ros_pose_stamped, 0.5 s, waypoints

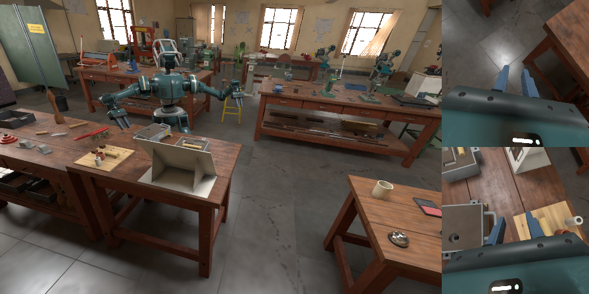R 558 -391 180, 53 35 -77, 69 -70 16, 43. L 411 534 196, 57 3 -82, 3 -100 -1, 27. Base. Camera 1896 -299 788, -78 36 -52, 38 92 6
right_pose: {position: {x: 0.5580, y: -0.3911, z: 0.1801}, orientation: {x: -0.859, y: -0.382, z: -0.335, w: 0.055}}
right_gripper: {position: 0.0428}
left_pose: {position: {x: 0.4113, y: 0.5339, z: 0.1960}, orientation: {x: -0.955, y: -0.015, z: -0.298, w: 0.010}}
left_gripper: {position: 0.0270}
base: {forward: 0.0000, left: 0.0000, turn_left: 0.000}

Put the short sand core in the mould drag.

right_pose: {position: {x: 0.5812, y: -0.5034, z: 0.1052}, orientation: {x: -0.838, y: -0.444, z: -0.316, w: 0.028}}
left_pose: {position: {x: 0.4113, y: 0.5339, z: 0.1960}, orientation: {x: -0.955, y: -0.016, z: -0.297, w: 0.009}}
